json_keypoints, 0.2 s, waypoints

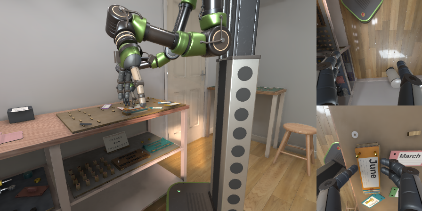R 471 -152 74, 0 0 -100, 70 -71 0, 52, tips 0 -35 145, 12 34 147, -12 34 147. L 322 392 213, 0 0 -100, -58 82 0, 126, tips 0 75 145, 12 -74 147, -12 -74 147. Base. Camera 205 859 295, 8 -97 -22, -100 -7 -3
{"right": {"points": [470.8, -151.6, 193.7, 446.0, -126.0, 73.6, 496.5, -177.5, 73.9], "thumb": [0.0, -35.3, 145.3], "index": [11.5, 33.9, 146.5], "middle": [-11.5, 33.9, 146.7]}, "left": {"points": [321.7, 391.5, 333.1, 279.3, 451.2, 213.3, 363.9, 332.1, 213.0], "thumb": [0.0, 75.2, 145.4], "index": [11.5, -74.1, 146.5], "middle": [-11.5, -74.1, 146.5]}, "base": [0.0, 0.0, 0.000]}

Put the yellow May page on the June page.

{"right": {"points": [450.0, -172.6, 221.0, 429.4, -147.1, 100.5, 474.9, -199.0, 101.6], "thumb": [0.0, -34.0, 145.3], "index": [11.5, 31.8, 146.0], "middle": [-11.5, 32.5, 146.7]}, "base": [0.1, 0.0, 0.000]}
